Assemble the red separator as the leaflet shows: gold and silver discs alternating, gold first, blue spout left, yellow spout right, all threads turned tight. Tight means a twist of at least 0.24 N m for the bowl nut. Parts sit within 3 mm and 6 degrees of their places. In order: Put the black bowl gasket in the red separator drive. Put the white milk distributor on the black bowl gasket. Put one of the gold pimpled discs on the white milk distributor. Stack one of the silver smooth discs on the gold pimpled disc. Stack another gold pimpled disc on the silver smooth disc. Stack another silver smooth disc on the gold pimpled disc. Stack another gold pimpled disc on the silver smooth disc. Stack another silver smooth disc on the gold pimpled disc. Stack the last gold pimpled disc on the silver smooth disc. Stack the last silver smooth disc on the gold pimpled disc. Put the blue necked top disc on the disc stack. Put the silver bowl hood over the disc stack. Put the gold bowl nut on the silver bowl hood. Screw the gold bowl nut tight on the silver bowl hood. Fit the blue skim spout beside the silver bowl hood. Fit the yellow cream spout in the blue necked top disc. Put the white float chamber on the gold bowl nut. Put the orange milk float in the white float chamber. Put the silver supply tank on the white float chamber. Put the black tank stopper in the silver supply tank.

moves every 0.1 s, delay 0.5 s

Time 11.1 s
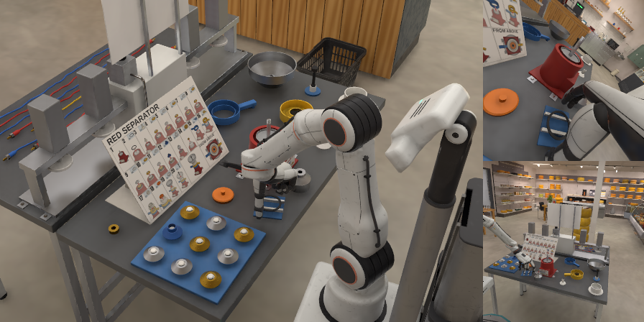C541 R524827578500600499545501589118t521497677i534636678m509636678r486557594l470555585e558687493

R500504500
R500504500
R500505500
R501505499
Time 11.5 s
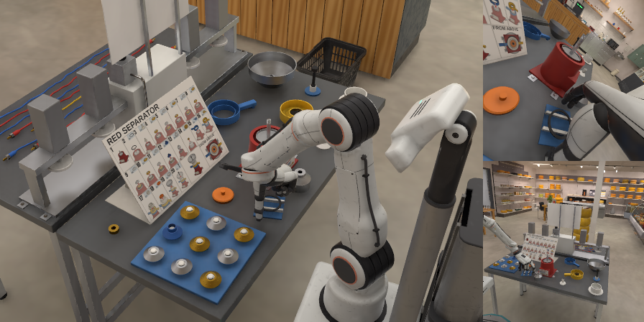C541 R524828578500600500545500589118t521497677i534636678m509636678r486557594l470555585e558687493

R501504499
R500504500
R500505500
R500499499
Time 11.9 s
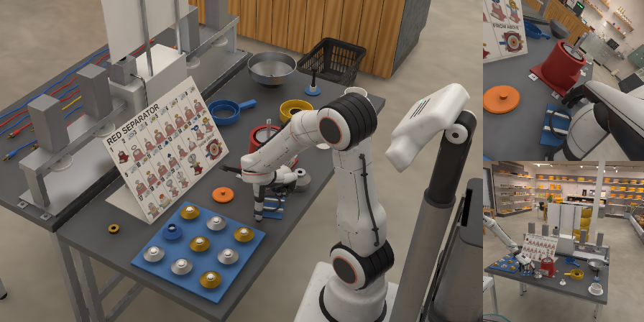C541 R524830578500600500545500589118t521497677i534636678m509636678r486557594l470555585e557688494

Rm501500501
hold
hold
hold
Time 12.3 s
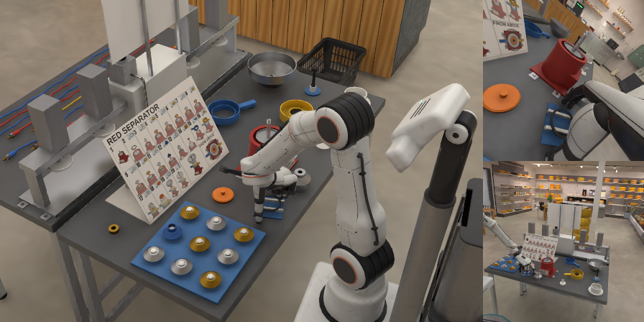C541 R524831578500600500545500589118t521497676i534636678m508636677r486557594l470555585e555688496

hold
R500496500t500505500i500495500m500496500
R500492500m500495500
R500493500t500505500i500494500m500495500
Rt500505500i500494500m500495500
R501500499t500505500i500494500m500495500
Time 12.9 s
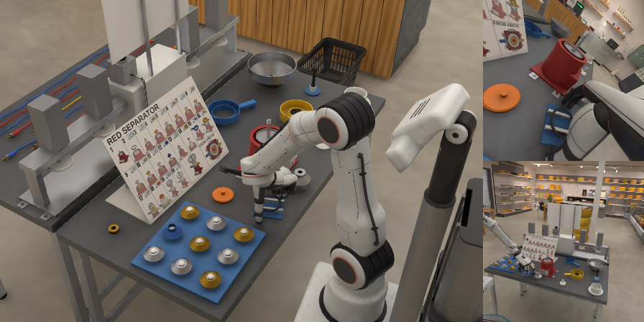C541 R524831578500600500545500589118t521497677i534636678m509636678r486557594l470555585e556688495

Rt500505500i500494500m500495500
Rt500505500i500494500m500495500
Rt500505500i500494500m500495500
Rt500505500i500495500m500495500
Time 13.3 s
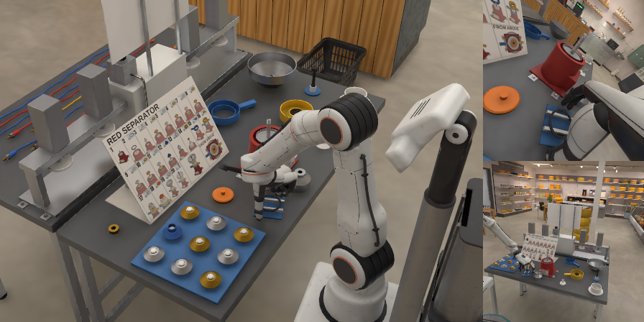C541 R524829578500600500545500589107t521502677i534630678m509631678r486557594l470555585e557688494

Rt500505500i500495500m500495500
Rt500504500i500495500m500495500
Rt500504500i500495500m500495500
Rt500505500i500495500m500495500
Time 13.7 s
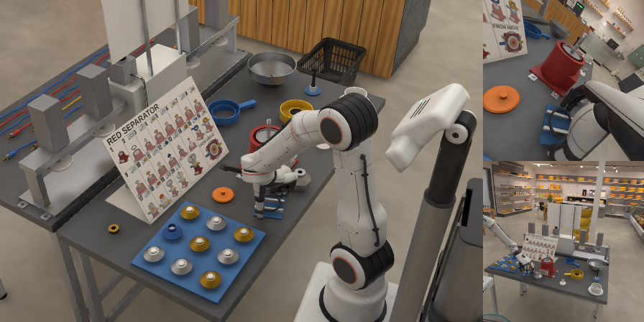C541 R524829578500600500545500589094t521508677i533622678m509625678r486557594l470555585e557688494

Ri500495500m500495500
Rt500504500i500495500m500495500
Rt500504500i500495500m500495500
Rt500504500i500495500m500495500
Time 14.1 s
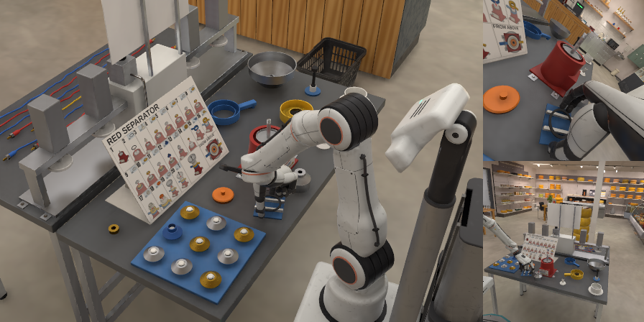C541 R524829578500600500545500589082t522514677i533616678m509618678r486557594l470555585e557688494

Rt500499500i500501500m500495500
Rt500502500i500499500m500499500
Rt500507500i500498500m500499499r500500498l500500498
Rt500510500i500496500m500498499r500500496l501500496
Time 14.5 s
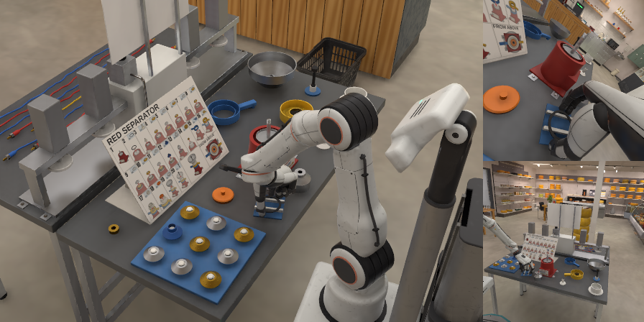C541 R524829578500600500545500589071t521518677i533610678m509612678r486557594l470555585e557688494

Rm500497499r500500496l501501496
Rt501508499i499495499m500495499r500500496l502501496
R500497500r500500496l501501496
R500485502r500500496
R500471505r500501496l500500497
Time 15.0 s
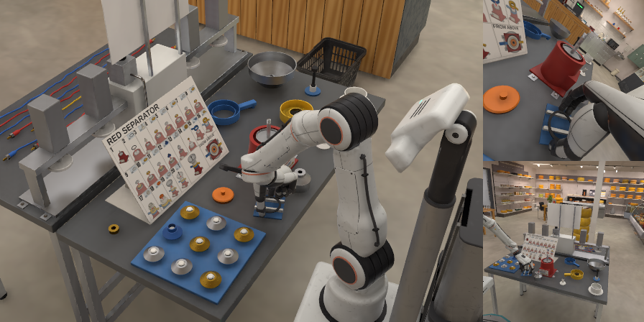C541 R524829578500600500545500589069t521518677i534609678m509610678r486557593l470555584e557688494

R501459510500501500500i500496500r500501496l500501497
R501454515500502500500
R500453521500502500500r499501496l500501497
R500454525500502499500
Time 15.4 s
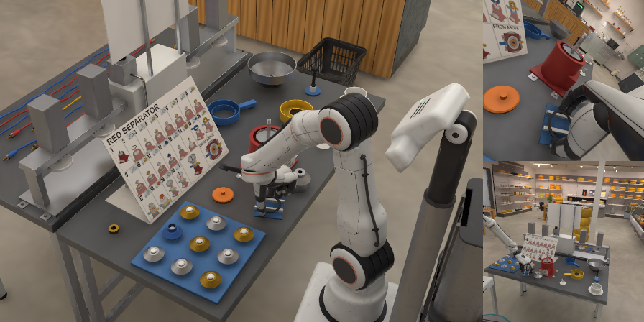C541 R524829578500600500545500589068t521520677i534608678m509610678r486557588l470557579e557688494

R500457528499502499500
R499458530500502500500r500502498l500501499
R500460531500503500500
R500462533500503500500
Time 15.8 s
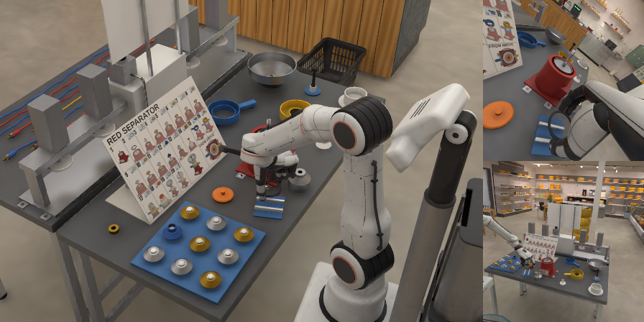C541 R524813582499600500546500589068t522520677i534608678m509609678r486558583l470558575e564685487

R500464537500503499500
R500469539501503499500
R500483543501503500500
R499497544501503500500
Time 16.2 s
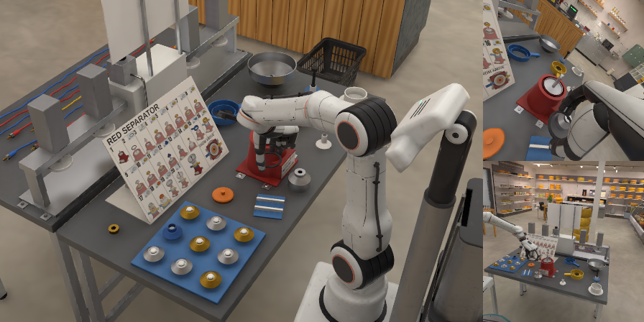C541 R523793594500600500548500588068t522520677i534608678m509609678r486559580l469558573e565685487

R500509538501503500500
R500513527
R500509513502501500500
R500502503
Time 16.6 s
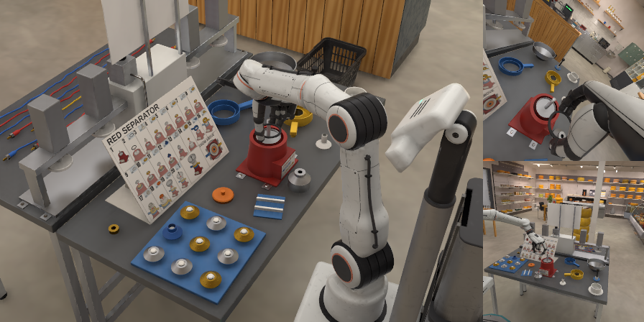C541 R523778610500600499552501585068t522520677i534608678m509609678r486560580l469559573e561687495

hold
hold
hold
hold
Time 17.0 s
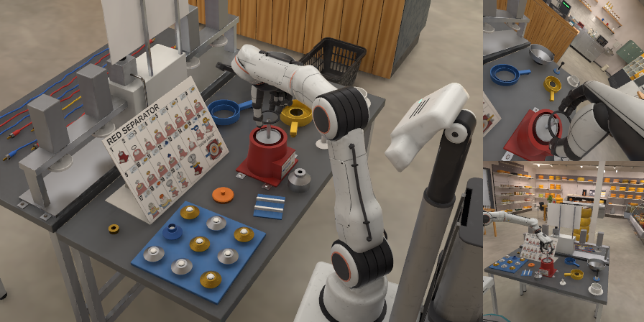C541 R523779627500600498556501583068t522520677i534608678m509609678r486560580l469559573e555693508

hold
R501508502
R503518504
R503526503
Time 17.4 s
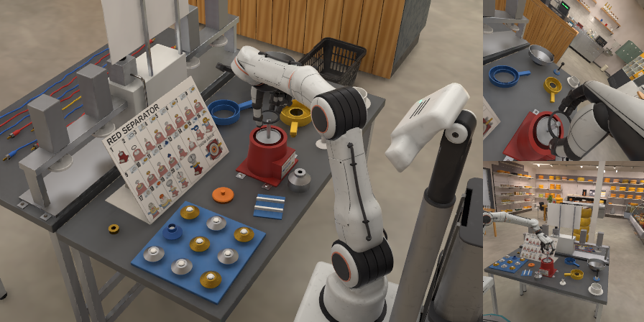C541 R523780628500600500556500583068t522520677i534608678m509609678r486560580l469559573e555693509

R501526501
R500525499
R500521499
R501515498
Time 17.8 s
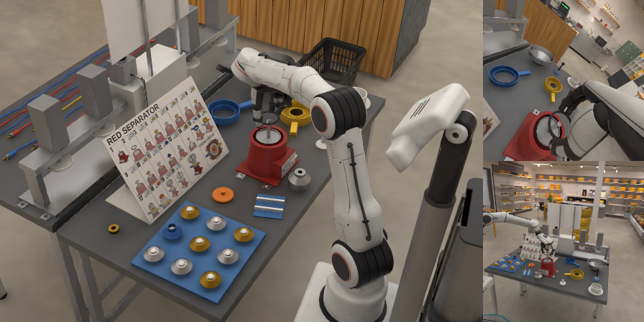C541 R523783628500600500556500583068t522520677i534608678m509609678r486560580l469559573e554693509

R501510499
hold
hold
hold
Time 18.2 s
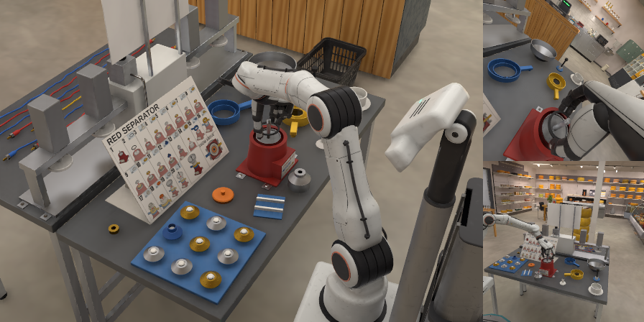C541 R523794629500600500556500583068t522520677i534608678m509609678r486560580l469559573e553695513

Rt500504500i500498500m500498500
R500500499t499500500i500499500m500499500
Rt500499500i500501500m500501500
Rt500498500i500502500m500502500
Rt500498500i500503500m500503500
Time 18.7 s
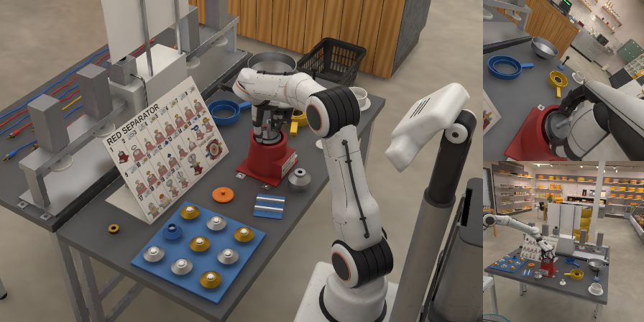C541 R523798629500600500556500583068t522519677i534608678m509609678r486560580l469559573e552696514

Rt500497500i500503500m500503500
Rt500491500i500510500m500508500r500500504l501498503
Rt500490500r500498505l501496505
Rt500491500r500497511l501498508
Rt500495500r500498508l500499505
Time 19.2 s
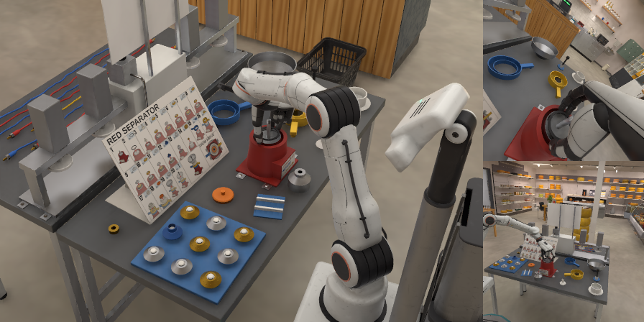C541 R523798629500600500556500583071t521518677i534610678m509611678r486560580l469559573e552696514

Rt501500500m500501500r500499506l501500503
Rt500504500r500500503l500500502
R501492499t500505500r500500503l501500502
R501481499t500504500m500502500l500500503
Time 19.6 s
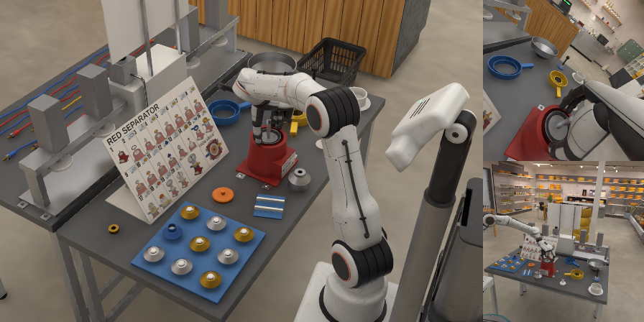C541 R523798629500600500556500583085t521512677i534619678m509618678r486559583l469557575e552696514

R500470499t500503500i499498500m500499500l501500502
R500464499t500501500i499500500m500501500l500500502
R500464499m500499500
R501470499m500501500
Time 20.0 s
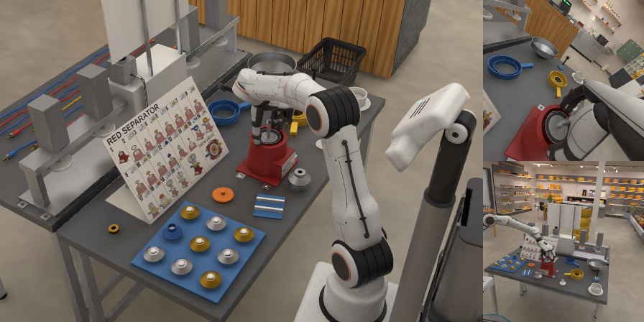C541 R523798629500600500556500583090t522509677i534620678m509619678r486557591l470556581e552696514

R501481499
R500491500
hold
hold
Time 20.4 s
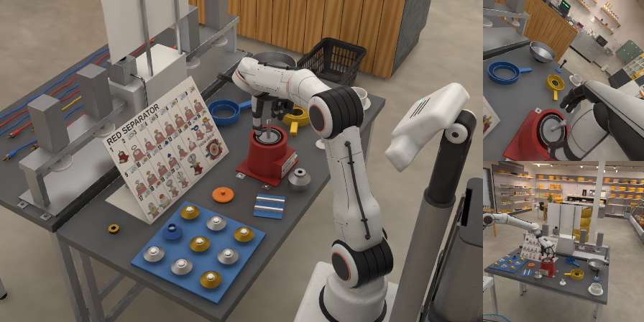C541 R523787629500600500556500583085t522513677i533620678m509620678r486557594l470556584e554694511

hold
hold
hold
hold
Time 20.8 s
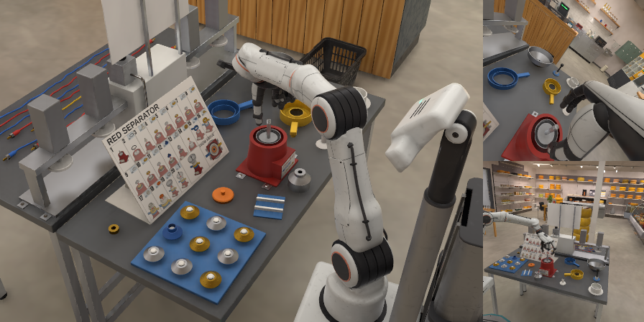C541 R523778629500600500556500583086t522513677i533620678m509621678r486557594l469556585e555693509

R509495503500501500500t500506500i501495500m500494500
R518492508500503500500t500511500i501490500m500489500
R527492514500505501500t500512500i500489500m500488500
R531496516500505500500t500511500i500488500m500488500
R533503517500505500500t500509500i500487500m500488500
R532510517500505500500t500509500i500487500m500488500
R531516517501505500500t500509500i500494500m500495500
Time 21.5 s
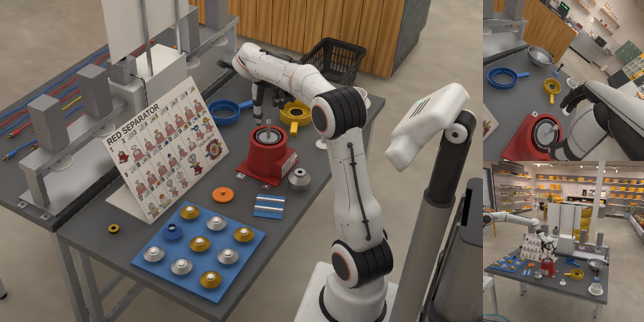C541 R525778630501600500556500583084t522514677i533619678m509620678r486557594l469556585e555693510

R530519515501505499500t500508500i500495500m500495500
R529522514501505499500t500501499i500497499m500498499r500500499l501500499
R528522514501505499500t499500500i500497500m500498500r499500500l501500500
R527522513501505500500t499500500i500499500
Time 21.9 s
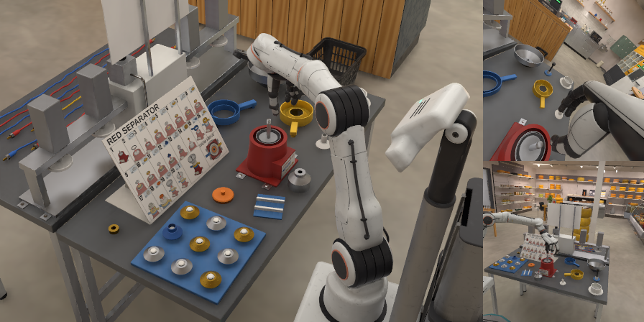C541 R537777637500600499562501578054t522528677i534604678m509604678r486557594l469556585e557695514

R526523513501504500500t500505500i500498500m500498500r500500499l500500499
R526525513501504499500t500501500i499500500m500499500r500500501l500500501
R525525513501504499500t500502500i500499500m500499500r500501500l500499500
R524526512501504500500i500501500r500500501l500500501
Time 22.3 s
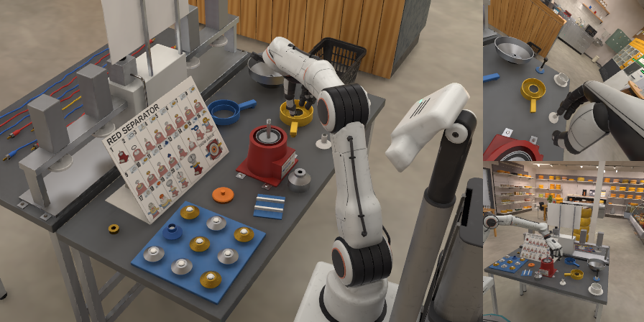C541 R550785644500600499568501573037t522537676i534595678m509596678r486557594l470556584e559698521

R523526512501504500500
R522528510501504500500
R519528509501503499500l501500500
R513522507501502499500
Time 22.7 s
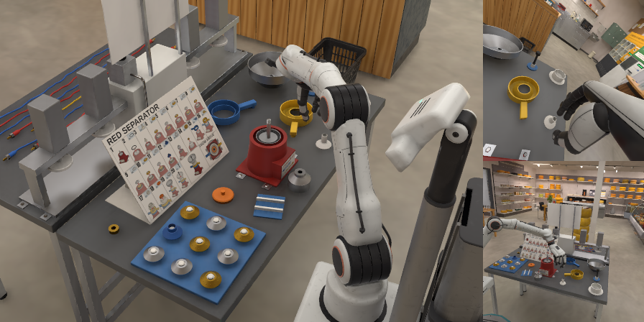C541 R562796651500600499573501569034t521539676i534593678m509594678r486557593l470556584e561703528

R508516504
R505508501501501500500
R501502499
hold
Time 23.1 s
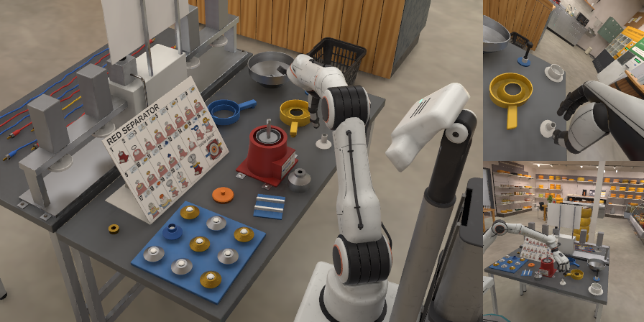C541 R572808657499600499577501564034t521539676i534594678m509594678r486557594l469556585e563709536

hold
hold
hold
hold
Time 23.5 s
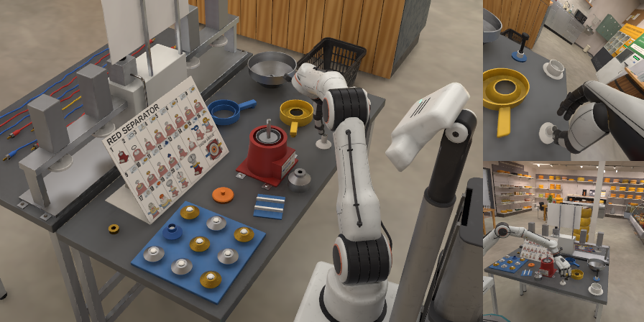C541 R577816659500600500578500562034t521539676i534594678m509594678r486557594l470556585e564713540

R496510498
R493521497
R494523497
R498514498
R500506499
R501501499
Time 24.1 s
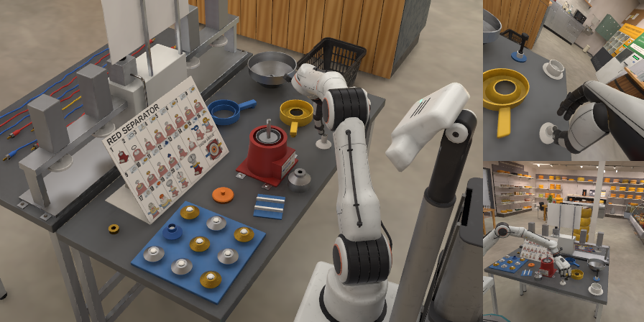C541 R576816659500600500578500562034t521539676i534594678m509594678r486557594l470556585e564712540

hold
hold
hold
hold
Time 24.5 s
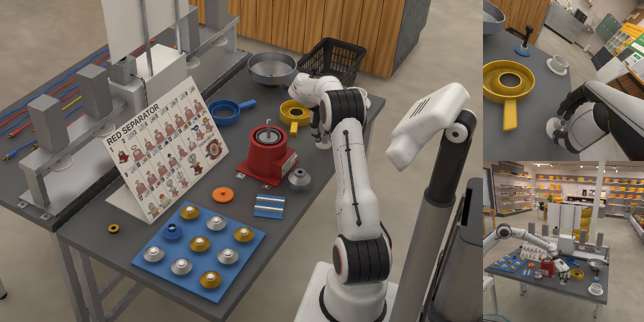C541 R574824658500600500578500562034t521539676i534594678m509594678r486557594l470556585e563715542

Rt500504500i500495500m500495500
hold
Rt500504500i500495500m500495500
Rt500504500i500495500m500495500
Ri500495500m500495500
Rt500504500i500495500m500495500
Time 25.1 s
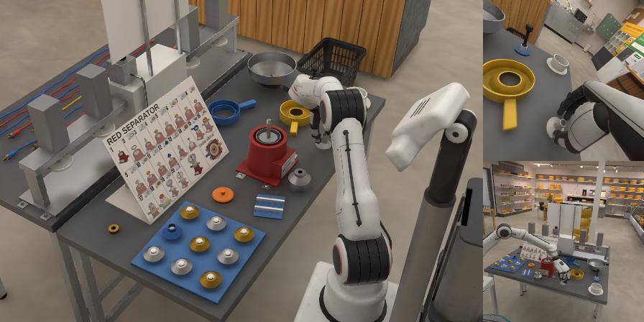C541 R575825658500600500578500562034t521539676i534594678m509594678r486557594l470556585e563715542

Rt500504500i500494500m500495500
Rt500504500i500495500m500495500
Rt500501500i500494500m500495500
Rt500499500i500494500m500500499
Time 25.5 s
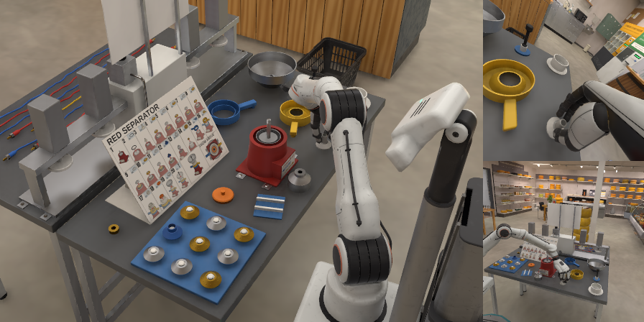C541 R575825658500600500578500562023t522544676i534588678m509588678r486557594l470556585e563715542

Rt500501499i500498499m500498499
Rt500507499m500497499r500500499l500500499
Rt500511498i499499499m500495499r500500496l500500496
Rt500509498l501500496
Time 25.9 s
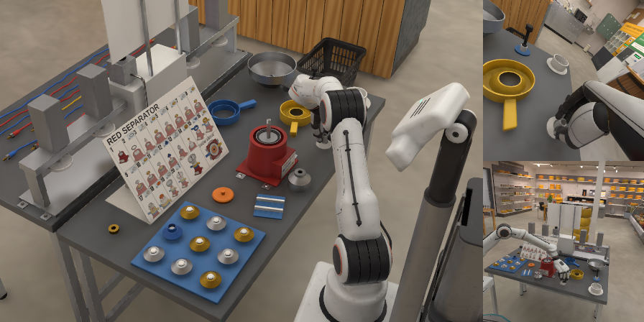C541 R575825658500600500578500562013t522547677i534581678m509582678r486557594l470556585e563715542

Ri499497499m500495498r500500496l501501496
Rr500500496l501501496
Rr500500496
Rr500501496l501501497
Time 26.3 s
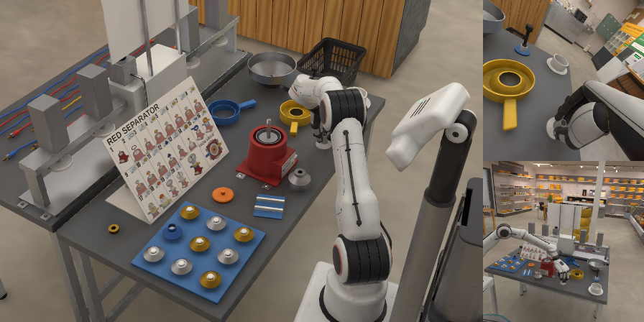C541 R575825658500600500578500562011t522547677i534578678m509581678r486557594l470555585e563715542

Rr500501496l500501497
R498491498
R494477496500499500500r500501497l500501497
R487464492500497500500
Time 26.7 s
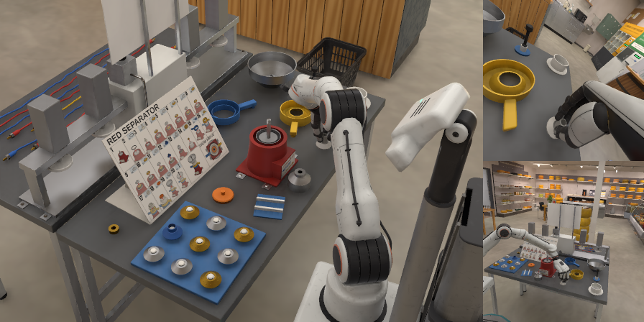C541 R575825658500600500578500562010t522548677i534578678m509581679r486557589l470556580e563715542

R480459488500496500500r499502498l500501498
R474457484500496500500
R470458483499496500500t500509497i499497499m500494497r499502498l500501499
R468461482499495500500t500510497i499496499r500502498
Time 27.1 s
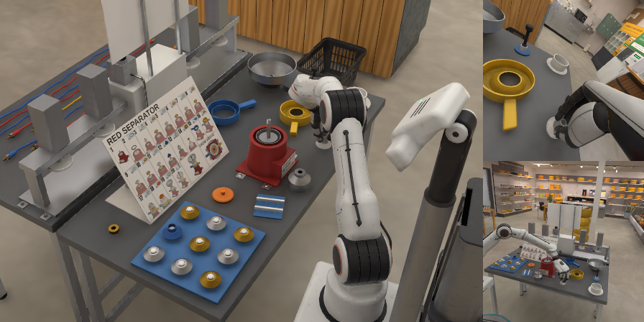C541 R574824658500600500578500562010t522548677i534578678m509581679r486557584l470558576e563715542

R467462481499494500500
R467463479499494500500
R466464480499494501500
R465465480499494501500
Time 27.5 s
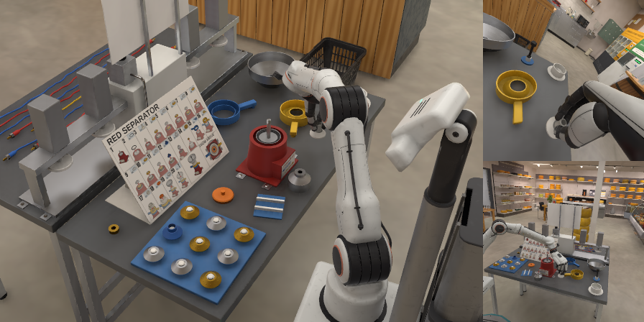C541 R566807653500600501575499566010t522548677i534578678m509581679r486559581l469559573e562706533

R465466479499494500500
R464469478499494500500
R462473478499494501500
R464481479499494501500
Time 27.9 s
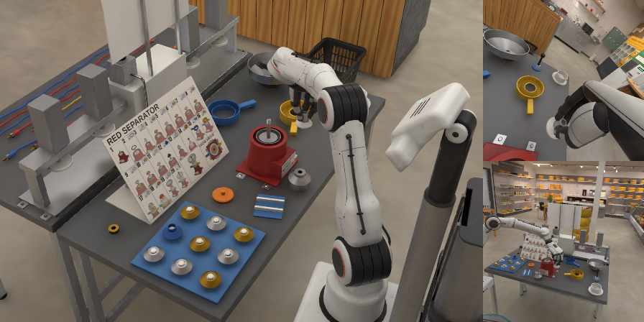C541 R552791645501600501569499572009t522549676i534578678m509581678r486561580l469559573e559699522

R469491481499494500500
R479499487
hold
R499500499
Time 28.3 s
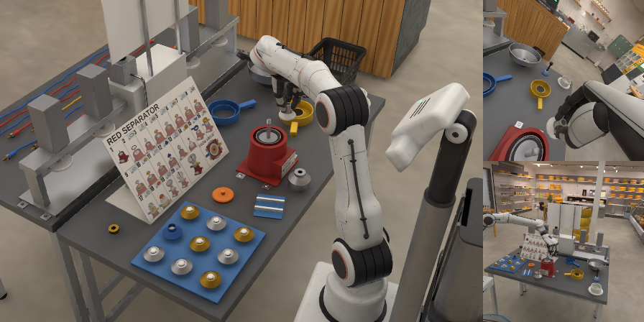C541 R537776636501600501563499578009t522549676i534578678m509581678r486561580l469559573e557694513

R501499500500499501500t499509498i499497499
Rt499507498i500498499m499495498
hold
hold
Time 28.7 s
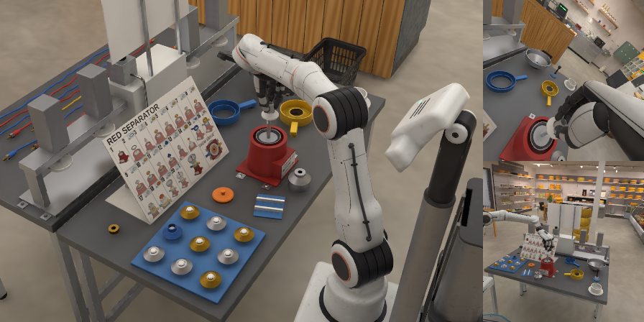C541 R523772629501600500556499583009t522549676i534578678m509581678r486561580l469559573e555693508

hold
R501508499
R501518499
R501524499
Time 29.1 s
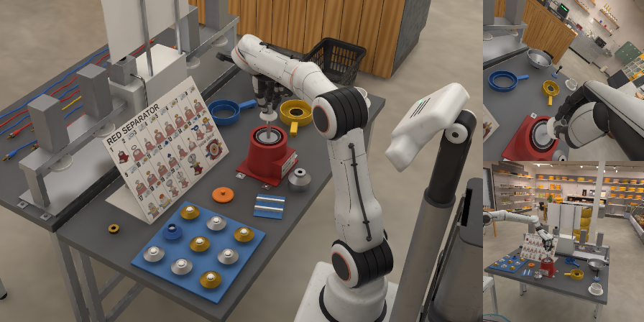C541 R523772629500600500556500583010t522548677i534578678m509581678r486561580l469559573e555692508

R501524499t499508498i499497499
R500524499
R500523499t499509498m500494498
R500519499
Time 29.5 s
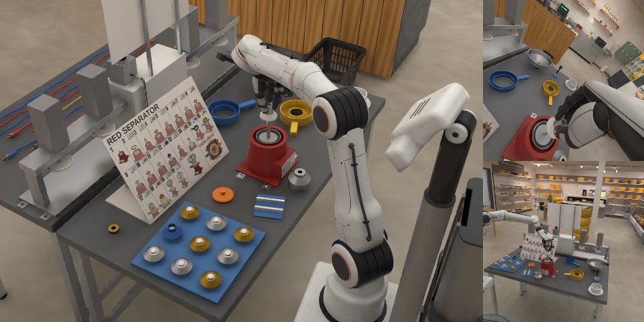C541 R523773629500600500556500583010t522549676i534578678m509581678r486561580l469559573e555693508

R501515499
R501511499m500494497
R500507499
R500503499
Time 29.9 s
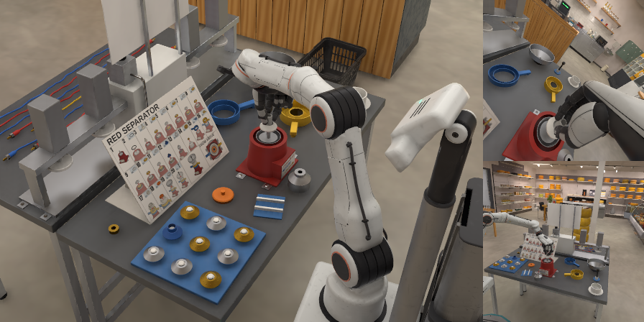C541 R523784629500600500556500583010t522549676i534578678m509581678r486561580l469559573e554694510

hold
Rt499510497
hold
hold
